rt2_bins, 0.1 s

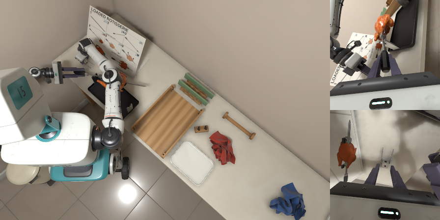R 651 31 39, 20 31 -93, -83 55 1, 41. L 528 16 88, 23 -92 -32, -63 11 -77, 27. Base. Camera -128 -398 1286, 32 -9 -94, -2 -100 9

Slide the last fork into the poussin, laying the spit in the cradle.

0 129 129 124 128 128 128 173 128 128 128 128 128 128 255 128 128 128
